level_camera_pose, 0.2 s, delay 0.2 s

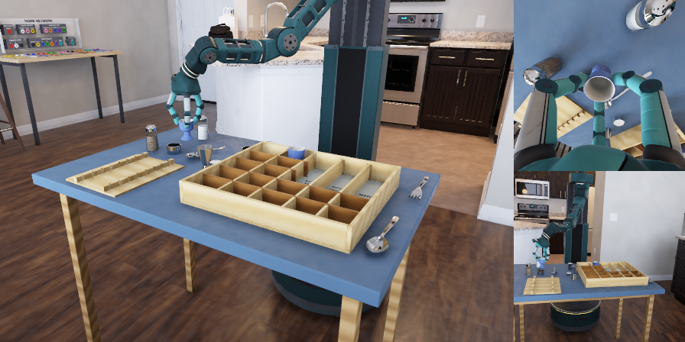R -229 321 1273, -5 100 3, 96 6 -27, 42, tips 0 -29 152, 26 15 152, -25 14 152. Base. Camera 415, 0 36 93, 100 -1 0
R443580568495600503596506473042t500500500i500500500m500500500 B500500500

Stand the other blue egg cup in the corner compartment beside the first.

R467576551496600506592506462027t500511496i486492494m512492495
